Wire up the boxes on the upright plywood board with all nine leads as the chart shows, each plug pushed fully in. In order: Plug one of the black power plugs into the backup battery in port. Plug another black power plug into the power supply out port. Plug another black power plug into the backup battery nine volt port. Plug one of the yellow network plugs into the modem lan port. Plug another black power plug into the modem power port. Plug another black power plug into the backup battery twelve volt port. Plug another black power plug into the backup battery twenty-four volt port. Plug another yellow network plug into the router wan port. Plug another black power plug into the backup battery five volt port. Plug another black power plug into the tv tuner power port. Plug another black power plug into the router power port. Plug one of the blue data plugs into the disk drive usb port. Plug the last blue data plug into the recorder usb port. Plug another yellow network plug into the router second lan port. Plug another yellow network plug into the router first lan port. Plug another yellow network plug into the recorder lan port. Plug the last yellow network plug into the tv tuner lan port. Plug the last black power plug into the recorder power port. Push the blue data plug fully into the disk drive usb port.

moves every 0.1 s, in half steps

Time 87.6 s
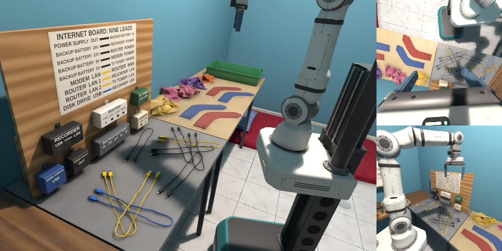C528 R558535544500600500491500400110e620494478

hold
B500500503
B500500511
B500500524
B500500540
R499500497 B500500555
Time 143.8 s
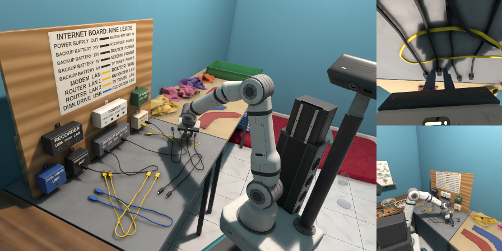C528 R518676546506584554401500510014e570574462

hold
hold
hold
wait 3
R500486500
R496472498500498500500
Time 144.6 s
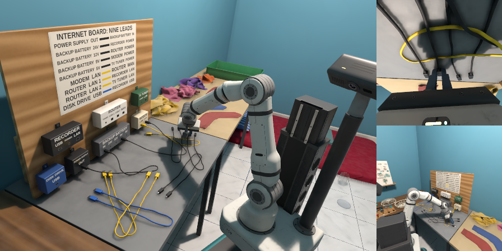C528 R518674546506584554401500510011e570574462

R484458487500492500500
R467454473500482500500
R443460454500470500500
R424472439500460500500
R413482430500456500500
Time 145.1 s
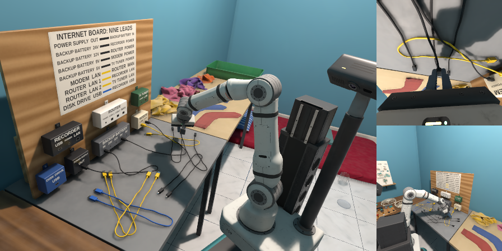C528 R504664535493584554401501485011e574572455

R410486427497454501500
R407486428497452501500
R407486428499450502500
R408486426499452502500
R408486426500452500500
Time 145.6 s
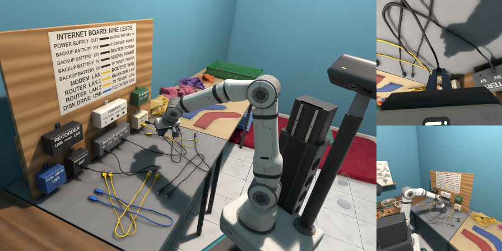C528 R480661515471584545417501445011e572572450

R407488428500452500500
R407488428497450501500
R407488428497450501500
R409492428499452502500
R418504438499460502500
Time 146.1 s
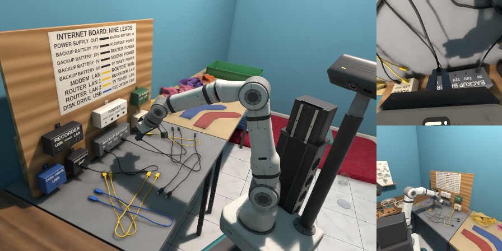C528 R456658495454584528448501414011e565574450

R427518454499468502500
R438532480500478500500
R447538501
R460530510499496502500
R475516509
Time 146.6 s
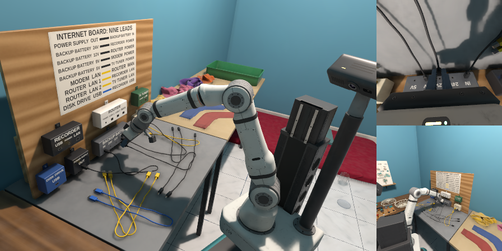C528 R442665492451584521461500408011e552579453

R490506506500500500500
hold
hold
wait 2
R493498505501500503500
R485496510
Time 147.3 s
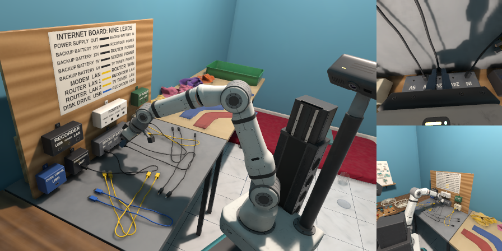C528 R441666493450584522460500408011e550580454

R484498509
R486500506
R486500506
R483500507
R479500509
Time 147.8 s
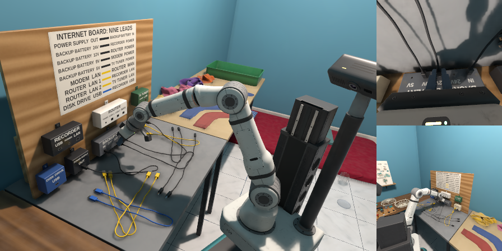C528 R437665495450584522461500408011e547582455

R479500509501500503500
R482500508
hold
R494500503
R497500501
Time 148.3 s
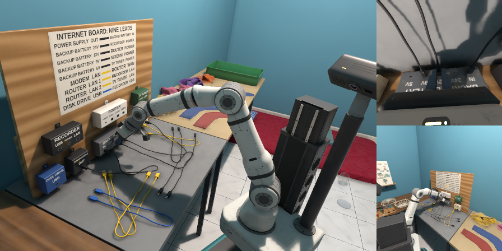C528 R435665496450584521461500408011e546582455

hold
hold
R497500501502500501510
hold
R497500501500500500500
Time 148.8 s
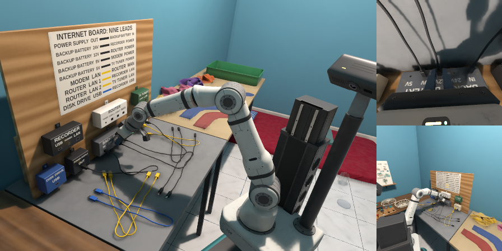C528 R435665496450583522461501408020e546582455

hold
hold
hold
R503498499
R508490498
R514480494
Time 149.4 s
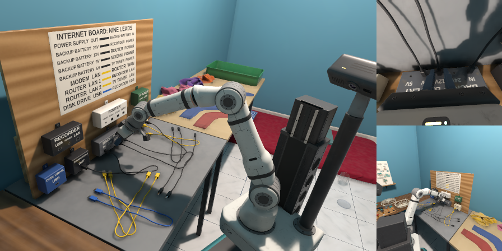C528 R436665495450584522461500408021e547582455

R532468483500496500500
R551462468500490500500
R568468453500474500500
R577484437500456500500
R577498428498442499500
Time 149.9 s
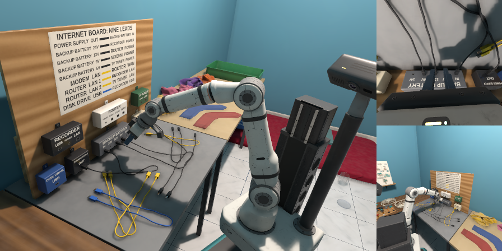C528 R450657485446583512478501402021e563574450

R574506422498434499500
R572512421498430499500
R574512417498428499500
R574512417498428499500
R573512419501428498500
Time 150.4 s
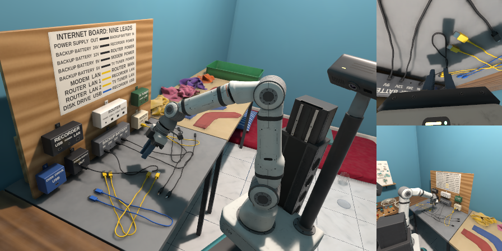C528 R470660464450584478540500408021e577570446

R573512419501428498500
R573512419498428499500
R571512422498430499500
R566512429499436497500
R550508445499452497500
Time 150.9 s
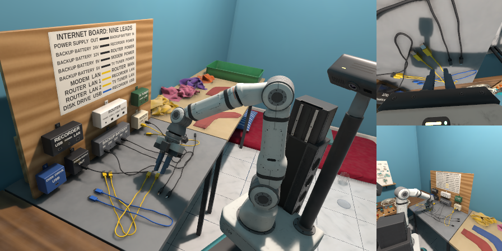C528 R489663444472584453587501450021e582569443

R532506465498468499500
R516502483498482499500
hold
hold
R500500500
hold
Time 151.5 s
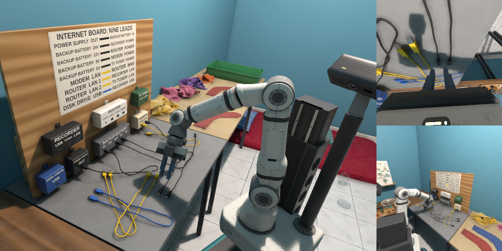C528 R494664439480584449593500464021e582569443

hold
R498516495500502500500
R495532488
R492544482500502500500
R491550479
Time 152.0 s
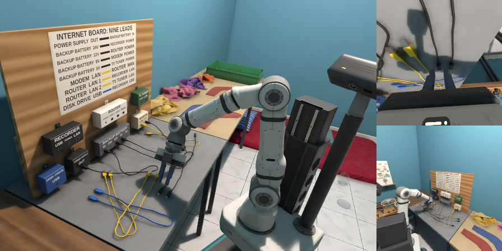C528 R493671436480584449593500463021e579570444

R492540482
R495526488
R498512495
hold
hold
R500500500500500500479
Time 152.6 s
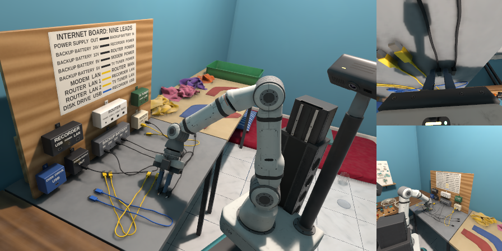C528 R492676434480584449593500462021e575571444

hold
hold
hold
hold
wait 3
R500488500500502500500
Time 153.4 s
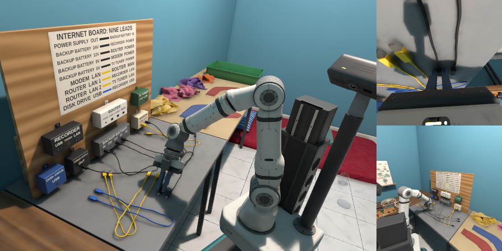C528 R492676434480584449593500462011e575571444

R496472503500504500500
R486456513500514500500
R471452528500528500500
R455460546500544500500
R440470561502558501500
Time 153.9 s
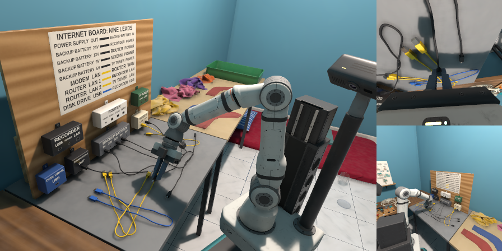C528 R484665441467584456580500440011e580570443

R434478569502566501500
R433484571500568500500
R430486571500570500500
R430486571502570501500
R430486571502570501500
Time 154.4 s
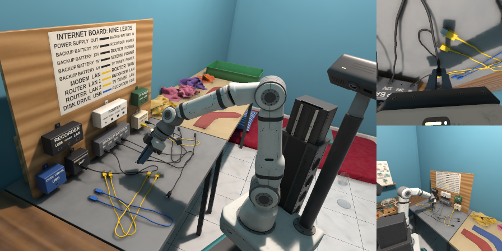C528 R466661460448584484528500404011e576570444

R430486571502570501500
R431486570503568499500
R432486568502568501500
R435500563500560500500
R442514553500548500500
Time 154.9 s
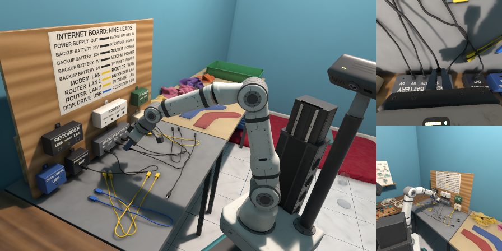C528 R448659478449585516470500405011e563574447

R446528541502530501500
R453534529502514501500
R465530520
R476518512
R488508505
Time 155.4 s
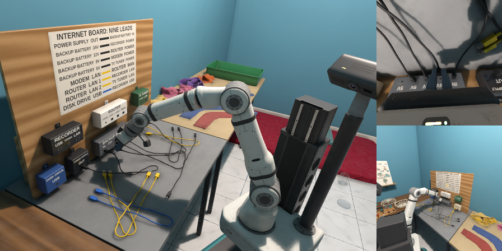C528 R438666484451584521461500408011e550580450

hold
hold
hold
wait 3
R491498504502502501500
R482496508501502503500
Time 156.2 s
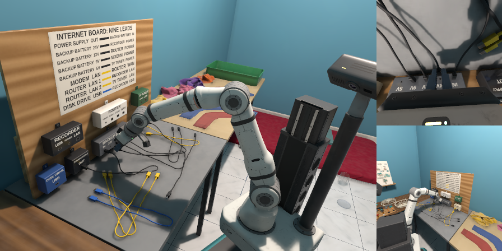C528 R437666484450584522460500408011e549580450

R480498507
R485498508
R486498506
R485498508
R480500507
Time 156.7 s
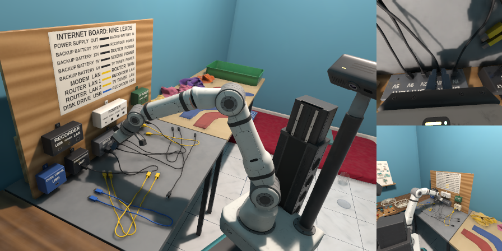C528 R433665486451584522460500408011e545582452

R478500511
R479500509
R488500505
R491500504
R496500503
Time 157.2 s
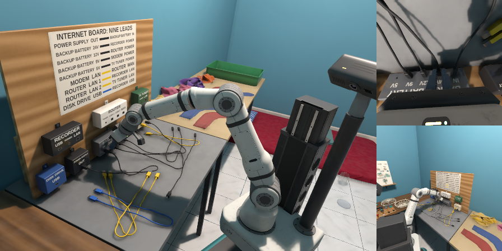C528 R432665486451584521460500408011e544583452

hold
hold
R496500503502500501513
hold
hold
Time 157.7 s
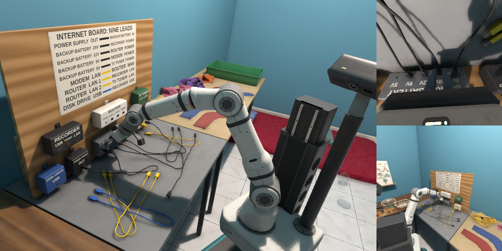C528 R431665486450584522460500408019e544583452

R500500500
hold
hold
R501498498
R506490497
R514480494
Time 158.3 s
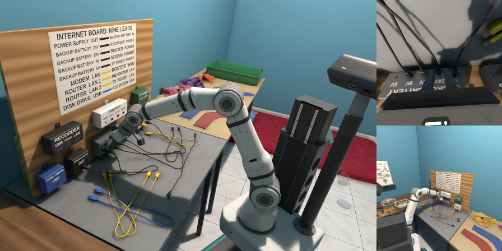C528 R432665486450584522460500408024e545582452

R535468489
R554464488
R571468504
R578480528500498500500
R573490562498496499500
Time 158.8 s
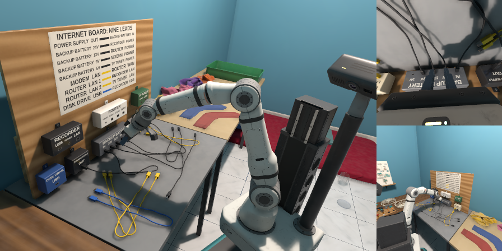C528 R447657487449583522461500408024e559575449

R563496586498496499500
R554502602500496500500
R551500604501496498500
R549500608501496498500
R545504606500496500500
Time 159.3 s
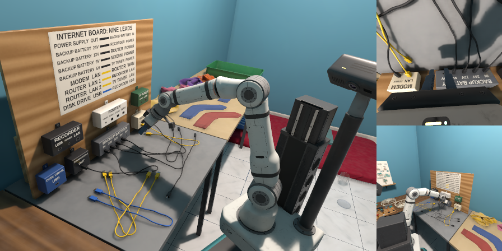C528 R461657513449584519465500406024e565575457

R537514592500496500500
R526526571
R514534542501498498500
R507530520
R502520505
